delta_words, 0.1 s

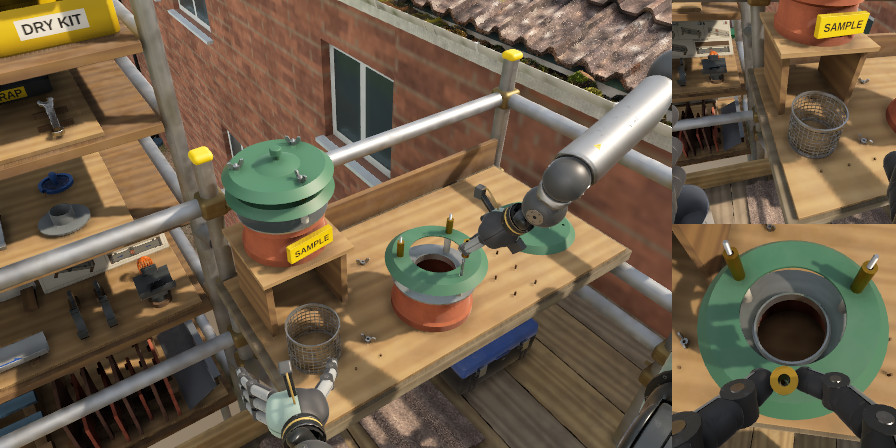R 262 774 866, -39 79 47, 74 -4 67, 10, tips 0 -15 145, 23 82 144, 0 13 146, -23 84 143. L -105 748 521, -23 40 89, 97 0 25, 126, tips 0 76 145, 23 -74 147, 0 -74 147, -23 -74 147. Base. Camera 1052, -2 63 77, 100 4 0

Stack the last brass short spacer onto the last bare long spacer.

R left 2 down 5 close 10t500510496i500500500m500485494r500506496 L right 0 B500500500
